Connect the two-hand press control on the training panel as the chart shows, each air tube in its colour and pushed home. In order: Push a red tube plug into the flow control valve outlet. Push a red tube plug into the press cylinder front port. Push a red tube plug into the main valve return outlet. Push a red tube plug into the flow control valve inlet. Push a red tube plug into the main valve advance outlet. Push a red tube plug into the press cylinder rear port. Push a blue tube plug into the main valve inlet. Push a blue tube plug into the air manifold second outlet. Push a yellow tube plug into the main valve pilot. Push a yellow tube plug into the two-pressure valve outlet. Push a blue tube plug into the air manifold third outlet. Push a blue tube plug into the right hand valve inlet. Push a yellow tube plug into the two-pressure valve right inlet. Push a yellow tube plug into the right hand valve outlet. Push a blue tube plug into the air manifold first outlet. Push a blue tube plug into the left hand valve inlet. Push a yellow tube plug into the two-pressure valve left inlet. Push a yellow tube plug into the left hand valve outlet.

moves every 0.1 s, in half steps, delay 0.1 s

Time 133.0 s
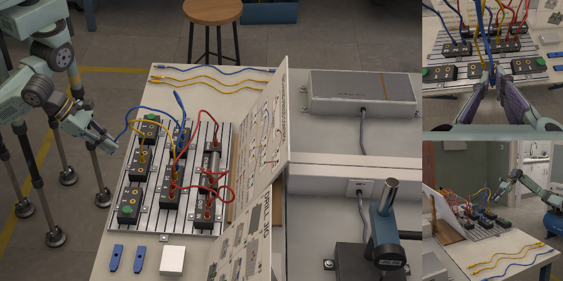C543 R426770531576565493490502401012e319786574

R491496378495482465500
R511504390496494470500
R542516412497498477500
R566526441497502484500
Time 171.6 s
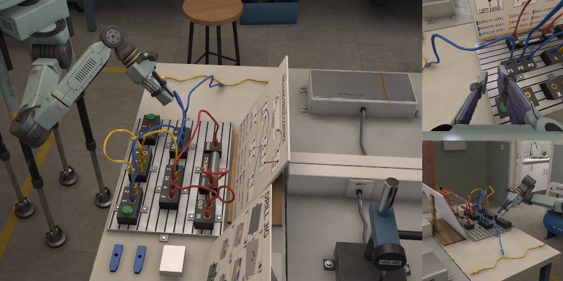C543 R467772597555578470452501412020e378763562

R536500569528560534500e593338551
R535500572532562530500e579352565
R537500571536560525500e579418559
R540500571541562521500
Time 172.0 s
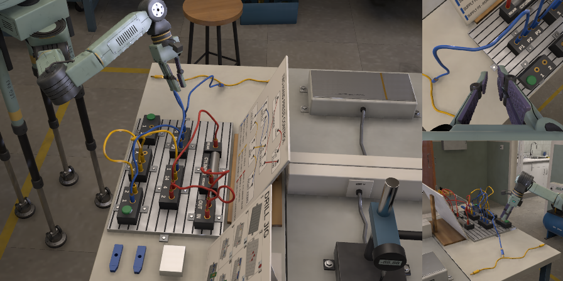C543 R474772612520594471418500443020e397734575

R540502568541560516500
R543502568537560511500
R549502566531562506500
R559504563523566502500
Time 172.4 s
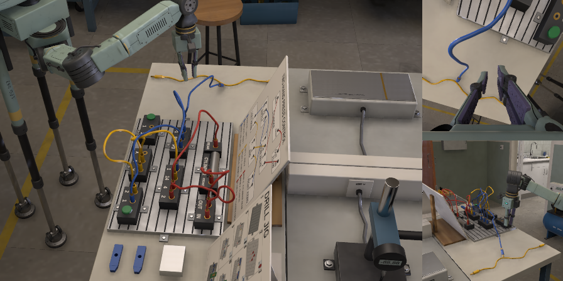C543 R484772627500600494401500486020e412735583

R569508560514572499500
R577510556506568498500
R577514550500558497500e560500557
R567516541500544497500
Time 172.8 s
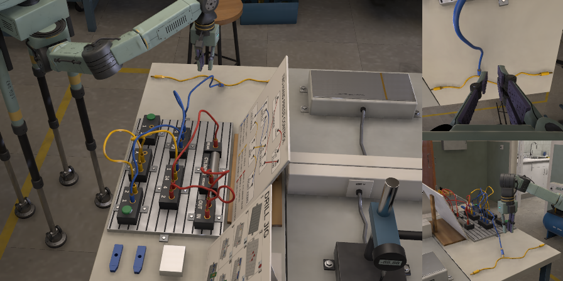C543 R499774640500600503407499536020e425734595

R551514528500528497500
R531508516499512498500
R514504507499504498500
hold
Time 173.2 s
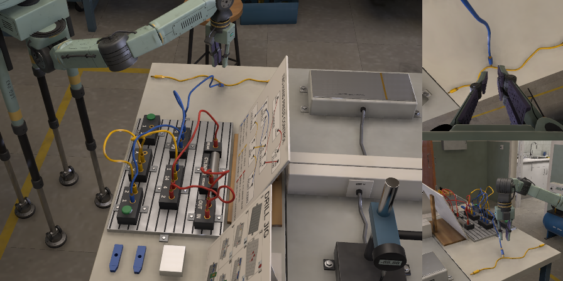C543 R508776646501600503415499552020e431735601

hold
hold
hold
R499512493493496504508
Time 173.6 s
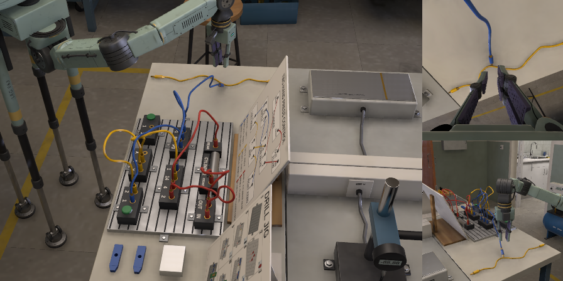C543 R508776646501600503415500553020e430735601

R496524485485492507500
R493540482480488511500
R492552481476488512500
R493556482480490511500
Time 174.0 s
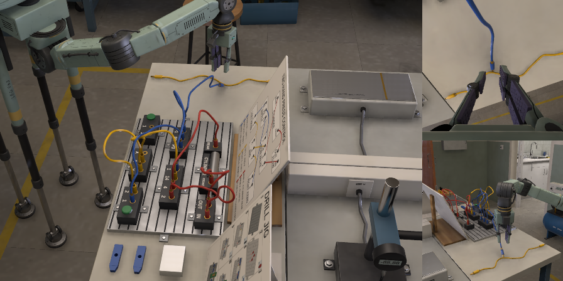C543 R507783642496600491412500547028e433736604

R496554488488494507500
R498546494
R500532500497498500500
R500518500
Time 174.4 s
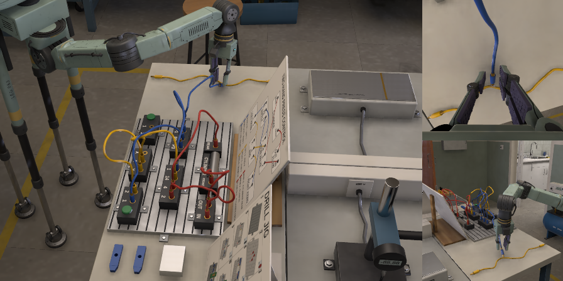C543 R507793640492598483410500544028e435739604

R500510500
hold
hold
hold
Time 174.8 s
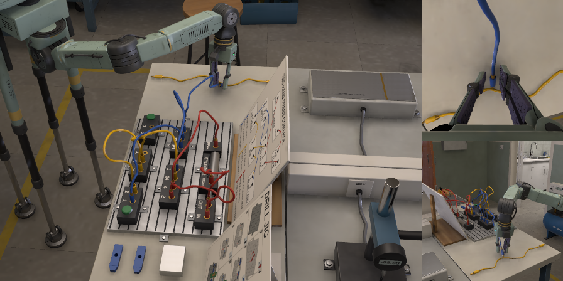C543 R507795640492598483410500543028e435740603

hold
hold
R500500500500500500472
hold
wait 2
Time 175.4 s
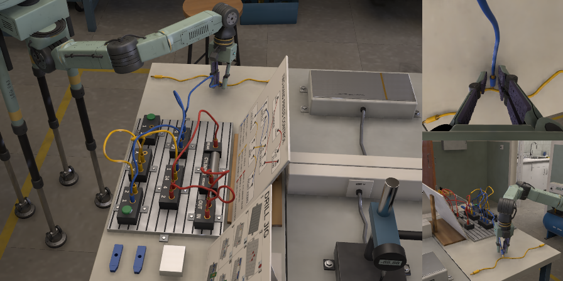C543 R507795640492598483410500543015e435740603

hold
hold
hold
hold
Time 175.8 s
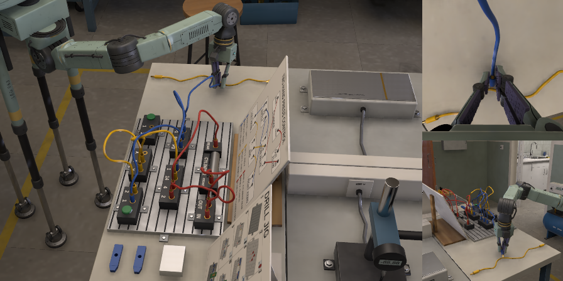C543 R507795640492598483410500543012e435740603

R500494500
R500482500
R495464497500494500500
R484444490500482500500
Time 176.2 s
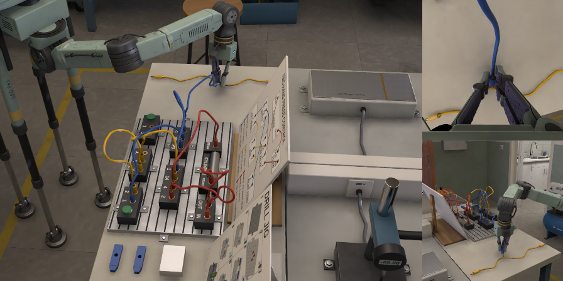C543 R506791640493598482409500541011e434738603

R468434477500466500500
R450430464500446500500
R434440451497432500500e430474436
R422456442493426501500
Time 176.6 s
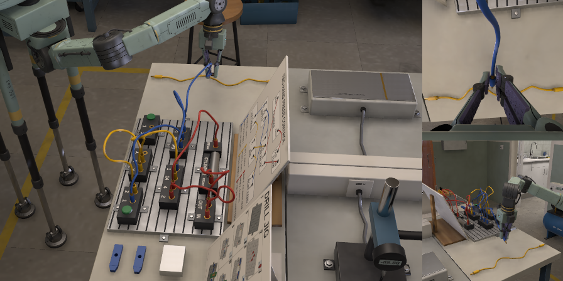C543 R496777633500598480400502506011e422731594

R416474435484424500500
R413488434478426495500
R413494434474428490500
R413496434473428486500e367522428
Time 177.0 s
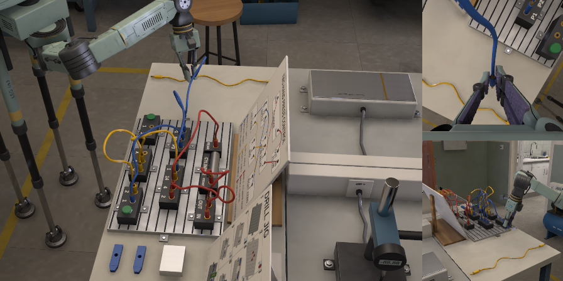C543 R478773619519594470413502451011e399729578

R413498434473430483500e349546429
R413498434477428478500e328576434
R415496437481430474500e313612448
R414496436484430471500e301654471
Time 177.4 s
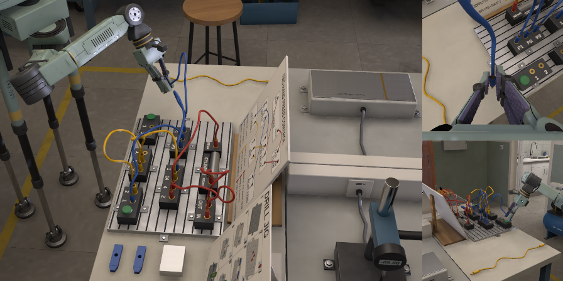C543 R459773605550582473451502413011e362745564

R415498437489430470500
R419496439492430471500
R428494437496436470500
R436490428499440464500
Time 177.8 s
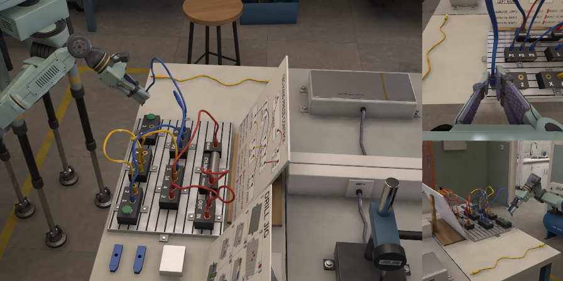C543 R441771592575566500500500400011e327786571

R462496431502452462500
R506508444505472465500
R544522462507486474500
R565534488504494486500
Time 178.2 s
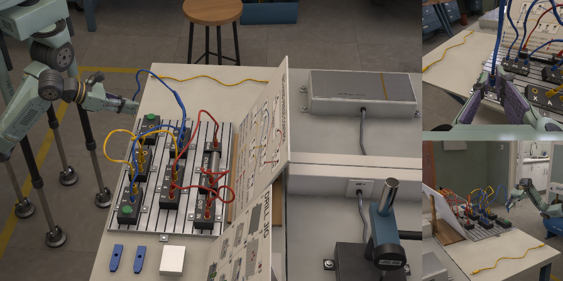C543 R440772579587545522524500403011e327812581

R562538503502498493500
R542530507
R519518505
R508508504
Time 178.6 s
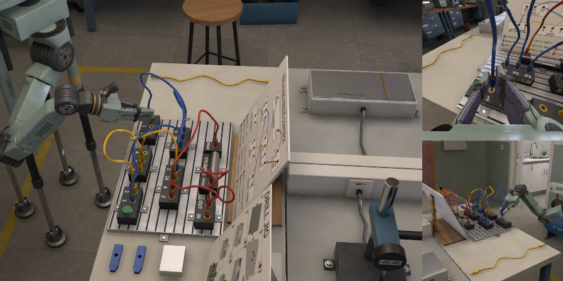C543 R449778580588542523525500403011e333817581

hold
hold
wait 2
R498510501497502500500
R497518503496502501500
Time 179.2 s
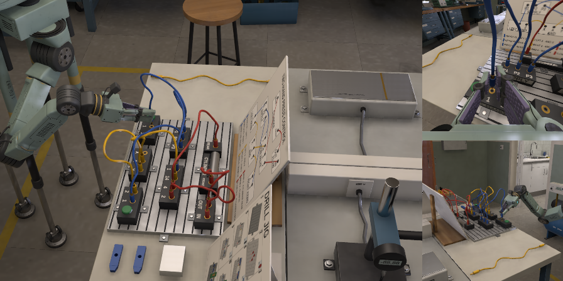C543 R450779580588542523525500403011e333817582

R498522501
R500524500
R502528499
R503532500
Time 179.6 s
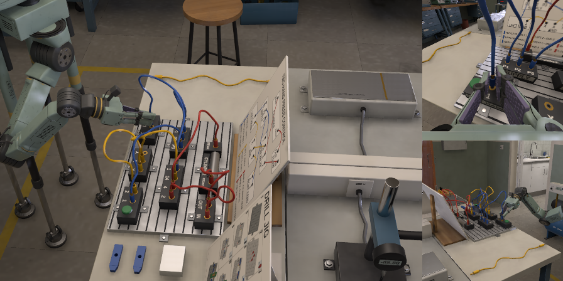C543 R449783581588542521524498403011e332821585

R503524500
hold
R501508502
R500504500
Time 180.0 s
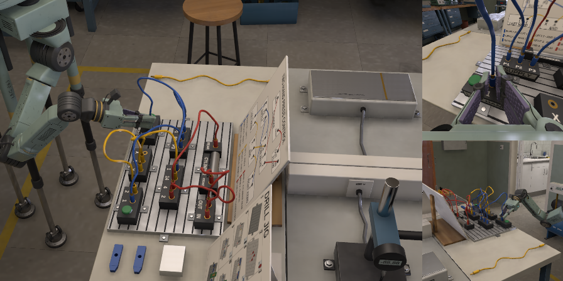C543 R449785581589541521524498403011e332823586

R500502500
hold
hold
R500502500500500503510
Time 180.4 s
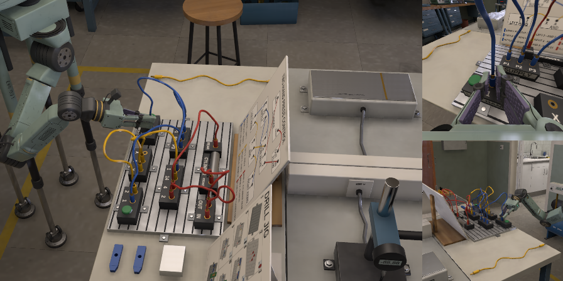C543 R449785581588542521524498403011e332822586

R500502500500500503508
R500502500
R500500500500500500500
R497498500
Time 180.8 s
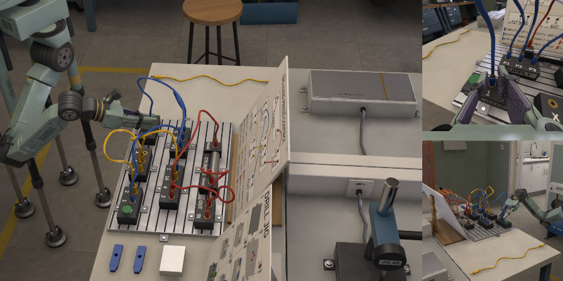C543 R449786581588543521524498403020e332822585

R489492499
R472482494
R453468490500500503500
R439458495496500511500
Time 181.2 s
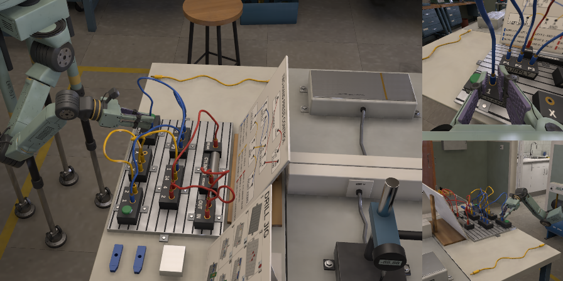C543 R445783580588543521524498403020e329819585

R435454509493502523500
R448460535490504542500
R475474564489508556500e497336430
R501488590487512563500e543320423
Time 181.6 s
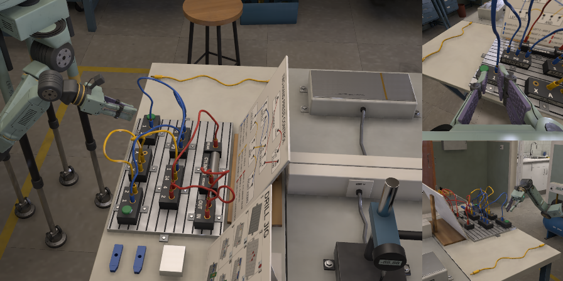C543 R433774584576563515522497402020e323794575

R518498604488514564500e582304430
R526502611491516562500e616296452
R528504617492516563500e649300477
R528504617494516562500e671320510
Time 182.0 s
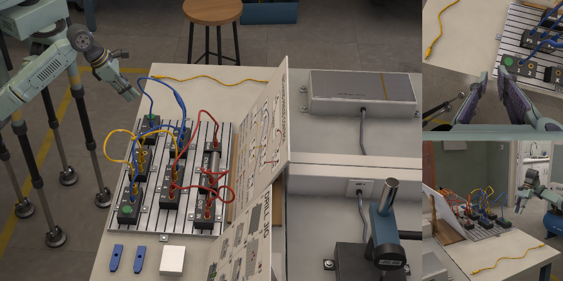C543 R437774607540592502512497401020e347752564

R529502624495518563500e687340539
R529502624497518559500e686386557
R532504624500518547500e679446558
R532508621501518530500e659490556
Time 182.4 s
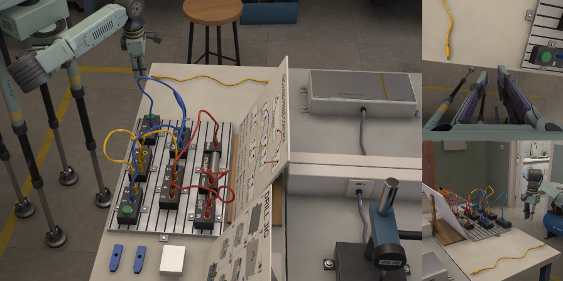C543 R443774633494600496500496400020e387726575

R530518615501514514500e633516549
R526524605501512504500e609522545
R522526578
R516520549502504499500
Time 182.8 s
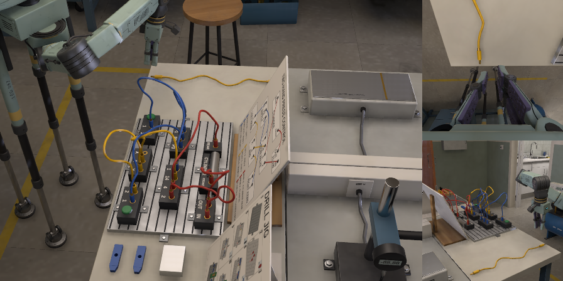C543 R449778657483598496490494401020e411728585

R508510522
hold
hold
hold
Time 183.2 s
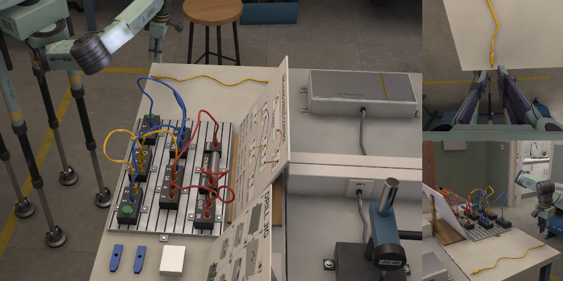C543 R450780661483599497488495401020e413728587

hold
R504512499502498499504
R512526498
R517542499499498498500
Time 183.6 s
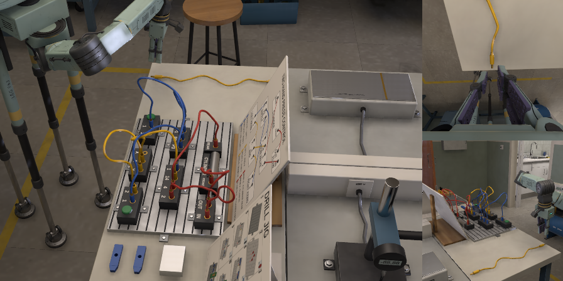C543 R451782661484599497489495401024e413730586

R520552499
R516558497
R510556497
R505544496500498500500
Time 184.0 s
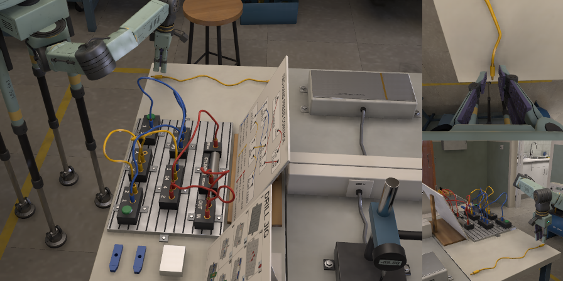C543 R455793661484599496490495401024e416734586

R502534499
R500520500
R499510498
hold
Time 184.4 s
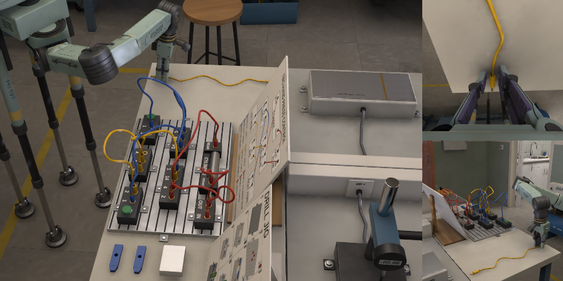C543 R455799660484599496491495401024e417736586

hold
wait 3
R500502500500500500476
hold
hold
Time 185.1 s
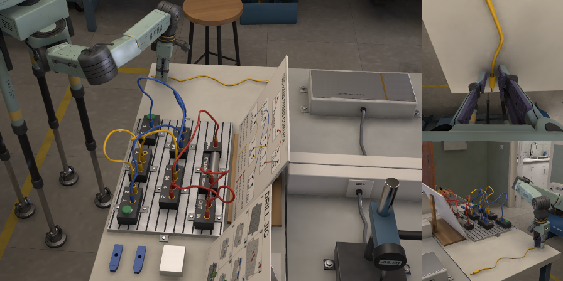C543 R455799660485599496491494401022e417736586

hold
hold
hold
hold
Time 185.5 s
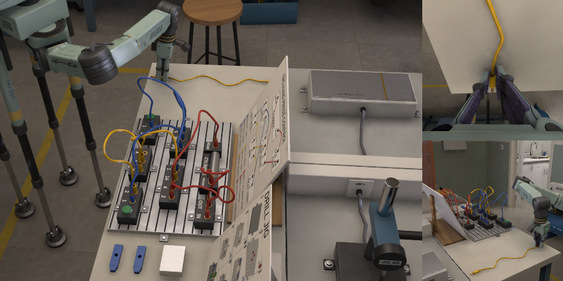C543 R455799660485599496491494401012e417736586

hold
R501496502
R500486503
R497464497
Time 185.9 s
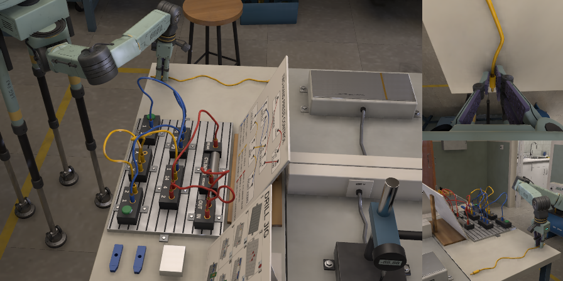C543 R455799660484599496491495401012e417736586

R493440485
R488422466502498499500e463480484
R481414446
R475422422500496497500
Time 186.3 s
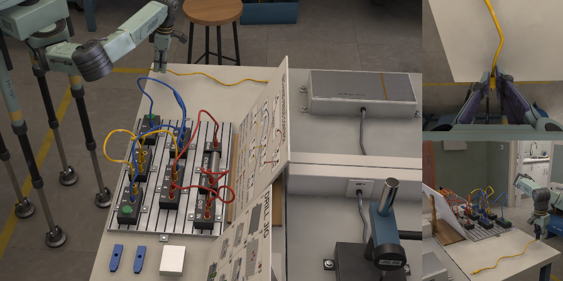C543 R453785656486599497492496400012e409731582

R469442402498494488500
R465466391498494476500
R464482380498494460500e355554430
R464492377499494452500
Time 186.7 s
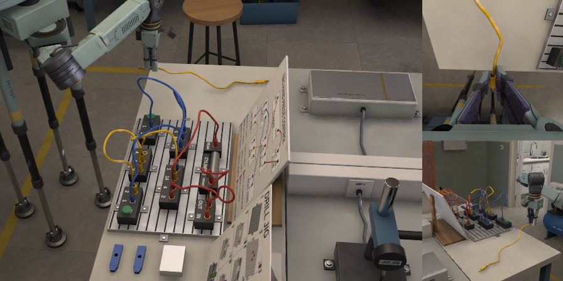C543 R447774634500600497495497400012e383736569

R464496374500494446500
R464496377498494444500
R464494380497494443500
R464494380498496444500
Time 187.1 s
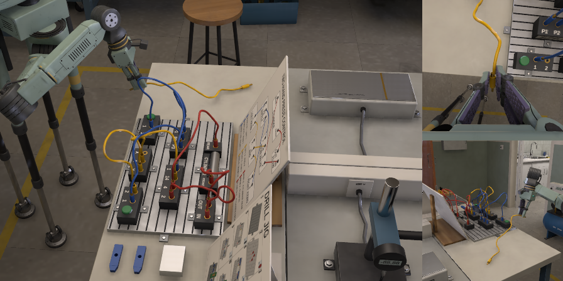C543 R439773607540591498499498400012e345765563

R465494379500496443500
R468494379500496443500e422686572
R467494374502496442500e456678582
R474496377502496442500
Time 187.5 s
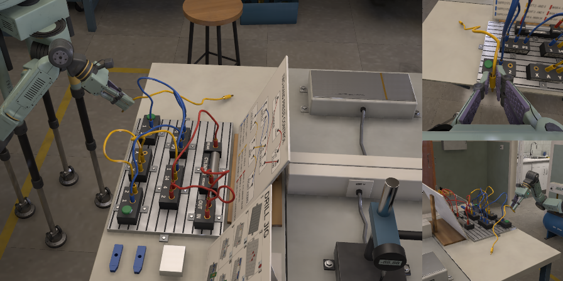C543 R431771580575566501502499400012e327805578

R485496381502496442500
R511500396501498445500
R543512416502500452500
R568526447503502466500
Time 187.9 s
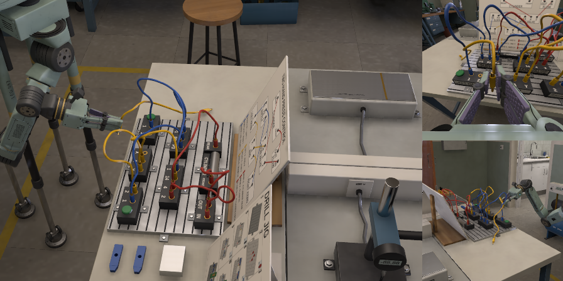C543 R430771556596529504505499400012e334828590

R579536477503502482500
R569536496501500492500
R542526504
R519516505
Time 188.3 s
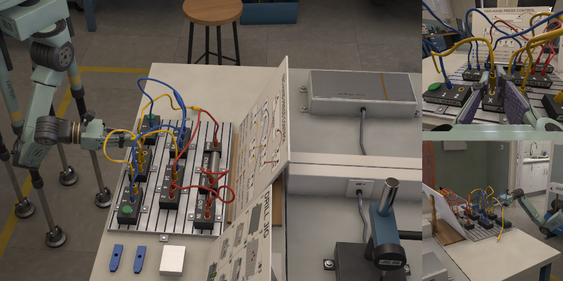C543 R444778551599516504504499400012e342835593

R508506504
hold
R501500502
hold
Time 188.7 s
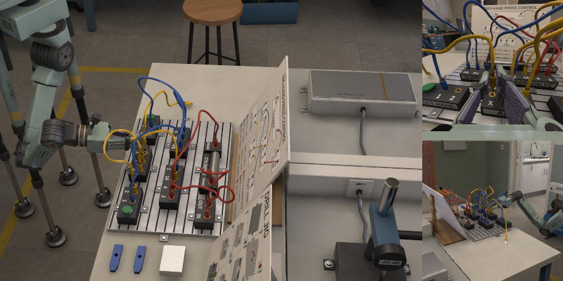C543 R446779551599517504504499400012e342835594

hold
hold
R498508501502500499500
R498518501
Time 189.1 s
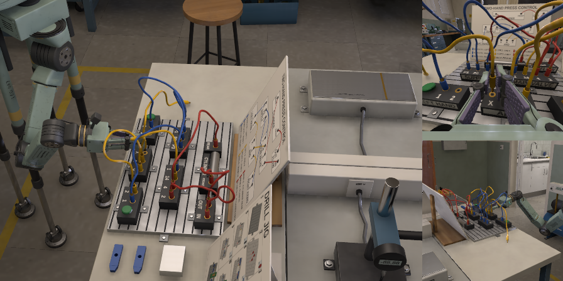C543 R446780551599517504504500400012e342836594

R500522500
R500524500
R501528502
R503532500
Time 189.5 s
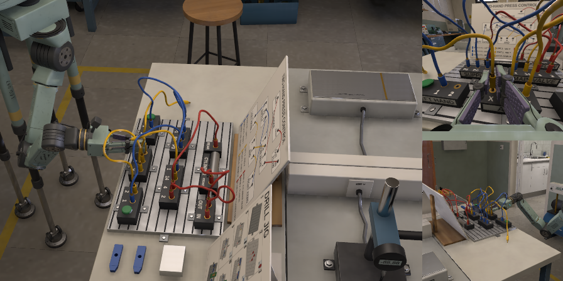C543 R445784551599515504504500400012e343839598

R503526500
R503518500
R503508500502500506500
R500504500
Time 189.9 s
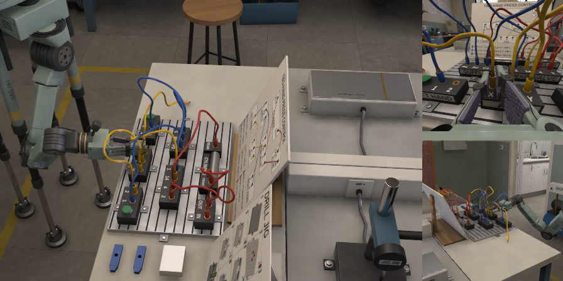C543 R445786551599514504504500400012e344840600

R500502500
hold
hold
R501502502501500502510
